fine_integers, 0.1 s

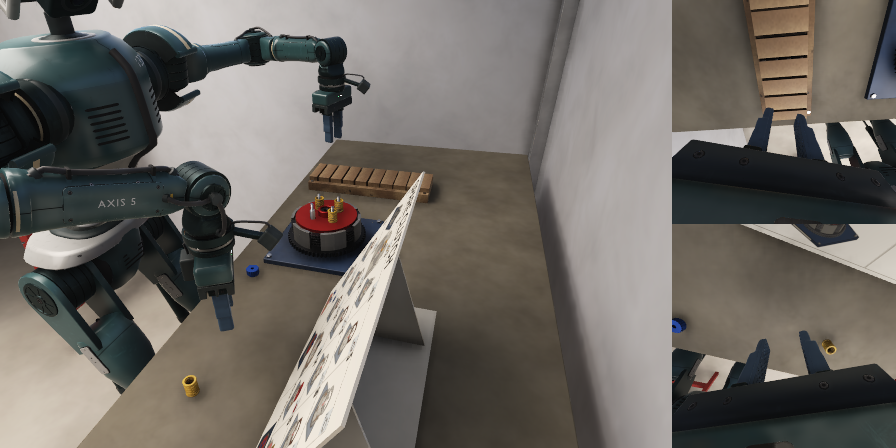R 407 -226 77, 0 0 -100, 49 -87 0, 42. L 395 393 138, 0 0 -100, -31 -95 0, 30. Base. Camera 723 -650 531, -26 81 -52, 96 28 -3
40682,-22552,7740,30366,7970,-56,4191,39501,39349,13771,31029,-4881,-40,2958,0,0,0

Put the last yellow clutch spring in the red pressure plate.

40074,-27727,6797,30330,7953,-95,4191,39498,39353,13769,31038,-4883,-42,2958,-1,0,0
